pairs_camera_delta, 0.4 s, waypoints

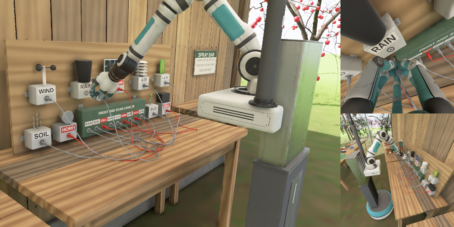R -343 -85 1350, -68 48 56, 49 86 -14, 10, tips 0 -15 144, 12 -2 145, 9 10 142, -7 9 142, -9 -3 145. Base. Camera 514, 6 -97 -25

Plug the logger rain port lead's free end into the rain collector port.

position x=-4 y=-1 z=+3 rotation rx=+0.2 ry=+0.2 rz=+0.5 grip=+3 thumb thumb_x=+1 thumb_y=+22 thumb_z=-16 index index_x=-40 index_y=+4 index_z=-37 middle middle_x=-24 middle_y=-21 middle_z=-25 ring ring_x=+23 ring_y=-19 ring_z=-23 little little_x=+37 little_y=+8 little_z=-36 | base forward=+0 left=+0 turn_left=+0.0
